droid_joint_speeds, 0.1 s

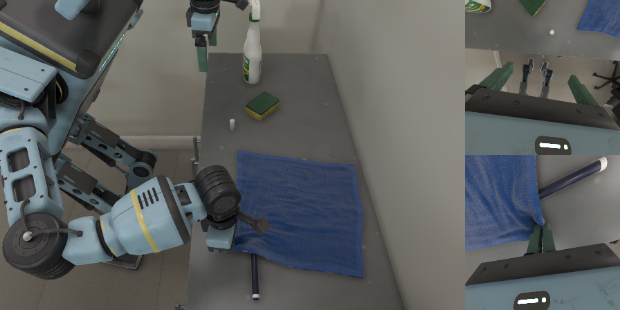R joints 102 61 -66 96 -103 92 -146, 552 -389 16, 10 0 -99, -3 -100 0, 4. L joints 151 17 -88 98 -62 96 -97, 431 23 238, 0 0 -100, 0 -100 0, 110. Torso joints 314. Camera 614 -766 753, -10 66 -75, 99 15 1

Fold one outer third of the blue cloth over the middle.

[0.23, -0.34, -0.05, -0.20, -0.12, 0.31, 0.09, 0.95, -0.01, 0.02, 0.00, 0.00, 0.00, 0.00, -0.01, 0.00, 0.000]
